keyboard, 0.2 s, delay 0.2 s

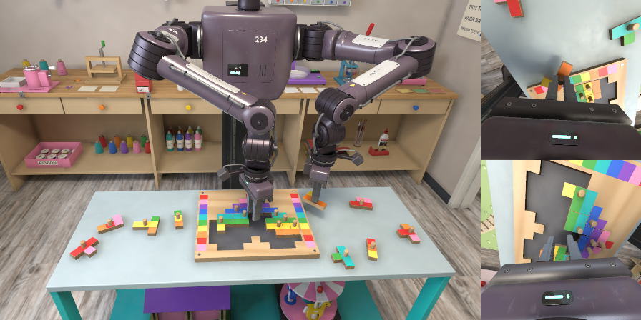R 54 585 664, 0 100 0, -39 0 92, 24. L 236 573 726, 0 100 0, -34 0 -94, 10. Base. Camera 651, 2 53 85, 100 -3 0

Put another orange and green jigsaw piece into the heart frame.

R> a55 q9 L> a44 s18 q8 x10
